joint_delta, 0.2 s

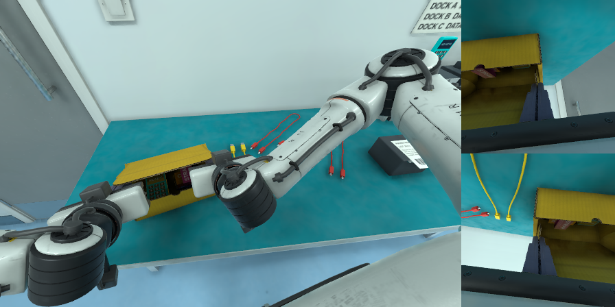R joints 93 29 -112 135 24 -93 115, 479 -92 113, 83 2 -56, 1 100 4, 2. L joints 93 33 -113 138 23 -95 115, 474 120 115, 83 2 -56, -5 100 -4, 2. Torso joints 315. Base. Head -20 46. Camera 146 -28 485, 65 -24 -72, -34 -94 0

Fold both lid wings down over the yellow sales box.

R453452412493342422570498 L448460415497335427562498 B500500500
